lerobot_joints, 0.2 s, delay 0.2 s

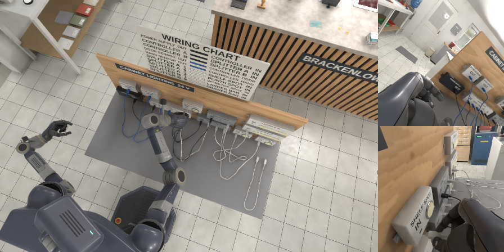R joints -4 60 -39 62 -18 -104 129, 676 -134 215, 64 -1 -77, -2 -100 0, 0, tips 13 36 123, 16 57 125, 7 45 62, -10 43 56, -22 42 51. L joints 85 28 -22 73 95 -97 2, 398 441 181, 34 -93 -15, -94 -35 0, 19, tips 15 -23 124, 15 -71 125, 6 -43 74, -10 -40 66, -21 -39 60. Torso joints 668. Base. Camera 249 -307 1402, 30 10 -95, 33 -94 0
{"right_j1.pos": -3.6, "right_j2.pos": 59.7, "right_j3.pos": -39.5, "right_j4.pos": 62.4, "right_j5.pos": -18.3, "right_j6.pos": -103.8, "right_j7.pos": 128.6, "right_grip.pos": 0, "right_thumb_x.pos": 13.4, "right_thumb_y.pos": 35.7, "right_thumb_z.pos": 123.3, "right_index_x.pos": 15.9, "right_index_y.pos": 57.3, "right_index_z.pos": 124.8, "right_middle_x.pos": 6.6, "right_middle_y.pos": 44.7, "right_middle_z.pos": 62.4, "right_ring_x.pos": -10.1, "right_ring_y.pos": 42.5, "right_ring_z.pos": 55.6, "right_little_x.pos": -21.9, "right_little_y.pos": 41.8, "right_little_z.pos": 51.0, "left_j1.pos": 85.1, "left_j2.pos": 27.6, "left_j3.pos": -22.4, "left_j4.pos": 72.7, "left_j5.pos": 94.6, "left_j6.pos": -96.8, "left_j7.pos": 2.4, "left_grip.pos": 20, "left_thumb_x.pos": 15.2, "left_thumb_y.pos": -23.3, "left_thumb_z.pos": 124.1, "left_index_x.pos": 15.4, "left_index_y.pos": -70.8, "left_index_z.pos": 125.2, "left_middle_x.pos": 6.5, "left_middle_y.pos": -43.4, "left_middle_z.pos": 73.9, "left_ring_x.pos": -10.2, "left_ring_y.pos": -39.9, "left_ring_z.pos": 66.2, "left_little_x.pos": -21.2, "left_little_y.pos": -38.8, "left_little_z.pos": 59.9, "t1.pos": 668.3, "forward.pos": 0.0, "left.pos": 0.0, "turn_left.pos": 0.0}

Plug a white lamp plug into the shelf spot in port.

{"right_j1.pos": -3.6, "right_j2.pos": 59.8, "right_j3.pos": -39.4, "right_j4.pos": 62.0, "right_j5.pos": -18.2, "right_j6.pos": -103.2, "right_j7.pos": 128.5, "right_grip.pos": 0, "right_thumb_x.pos": 17.6, "right_thumb_y.pos": 58.0, "right_thumb_z.pos": 114.3, "right_index_x.pos": 20.5, "right_index_y.pos": 34.5, "right_index_z.pos": 114.6, "right_middle_x.pos": 6.6, "right_middle_y.pos": 44.8, "right_middle_z.pos": 62.4, "right_ring_x.pos": -10.7, "right_ring_y.pos": 42.1, "right_ring_z.pos": 56.0, "right_little_x.pos": -21.3, "right_little_y.pos": 41.1, "right_little_z.pos": 51.3, "left_j1.pos": 85.0, "left_j2.pos": 27.7, "left_j3.pos": -22.4, "left_j4.pos": 72.5, "left_j5.pos": 94.7, "left_j6.pos": -96.8, "left_j7.pos": 2.4, "left_grip.pos": 19, "left_thumb_x.pos": 15.3, "left_thumb_y.pos": -23.3, "left_thumb_z.pos": 124.1, "left_index_x.pos": 15.4, "left_index_y.pos": -70.7, "left_index_z.pos": 125.2, "left_middle_x.pos": 6.4, "left_middle_y.pos": -43.4, "left_middle_z.pos": 73.4, "left_ring_x.pos": -10.4, "left_ring_y.pos": -40.1, "left_ring_z.pos": 65.5, "left_little_x.pos": -21.5, "left_little_y.pos": -38.7, "left_little_z.pos": 60.0, "t1.pos": 668.4, "forward.pos": 0.1, "left.pos": -0.2, "turn_left.pos": 0.0}
